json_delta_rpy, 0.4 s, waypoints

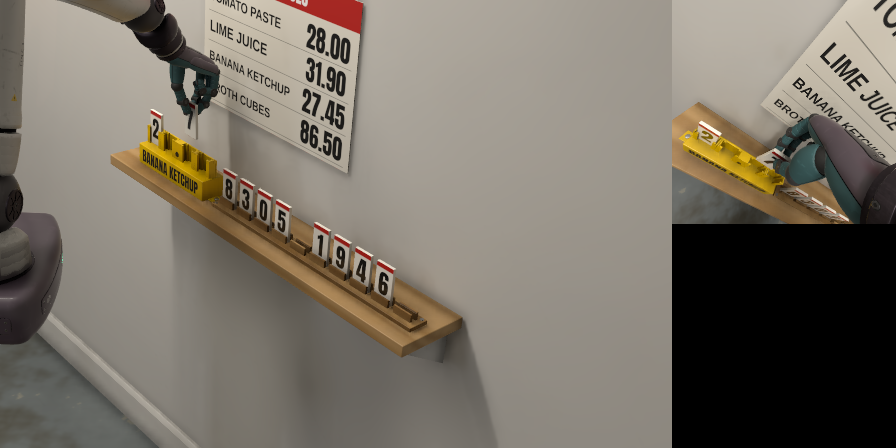R 346 464 1013, 2 0 -100, 79 62 2, 4, tips 16 35 124, 24 55 125, 6 54 125, -10 41 64, -21 39 58. Camera 409 -1344 1737, 11 88 -47, 99 -8 8

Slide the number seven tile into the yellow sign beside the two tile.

{"arm": {"position": {"x": -40.5, "y": 52.3, "z": -10.7}, "rotation": {"roll": 0.1, "pitch": -0.1, "yaw": 0.0}, "grip": 0.02, "thumb": {"thumb_x": -0.5, "thumb_y": 1.8, "thumb_z": -0.6}, "index": {"index_x": -0.3, "index_y": -0.8, "index_z": -0.5}, "middle": {"middle_x": -0.1, "middle_y": -0.8, "middle_z": -0.4}, "ring": {"ring_x": -0.1, "ring_y": 0.1, "ring_z": -0.1}, "little": {"little_x": 0.2, "little_y": 0.0, "little_z": -0.1}}}
